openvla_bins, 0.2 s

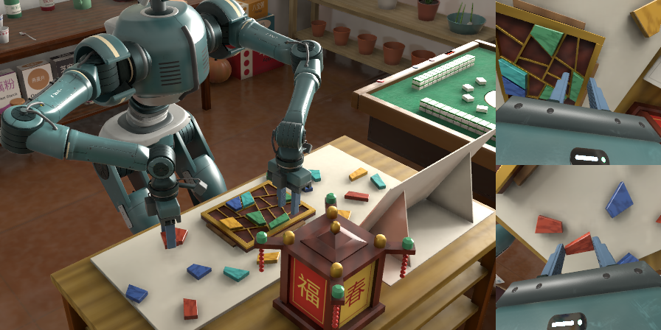R -190 169 1466, 1 85 53, 33 50 -80, 52. L 104 105 1578, 1 85 53, 67 39 -63, 36. Base. Camera 991, -1 -85 -53

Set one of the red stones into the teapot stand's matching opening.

156 114 148 128 130 129 112 155 112 150 128 128 128 82 128 128 128
